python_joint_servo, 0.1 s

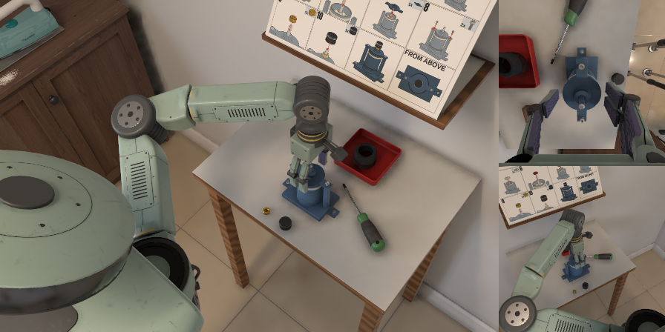R joints -58 103 76 112 73 98 34, 663 0 119, 0 1 -100, -100 0 0, 78. Torso joints 597. Base. Camera 140 -396 1064, 38 45 -81, 66 -74 -10
arm.servo_j([-1.014, 1.806, 1.326, 1.956, 1.265, 1.707, 0.585])
arm.gripper.move(0.078)
torso.move(0.597)
base.move(0.000, 0.000, 0.000)

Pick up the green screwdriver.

arm.servo_j([-0.995, 1.841, 1.286, 1.920, 1.223, 1.739, 0.593])
arm.gripper.move(0.045)
